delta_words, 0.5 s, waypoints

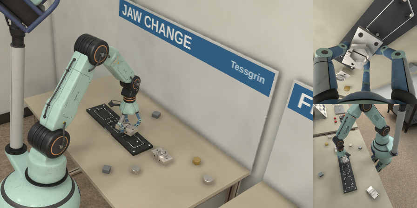R -62 1056 1487, 0 100 0, 59 0 81, 55, tips 0 -46 147, 23 20 144, -23 20 144. Base. Camera 1128, 4 53 85, 100 -7 0

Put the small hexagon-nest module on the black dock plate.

R left 47 down 9 away 79 tipaway 1 cw 16 close 15t500521495i492488495m508488495
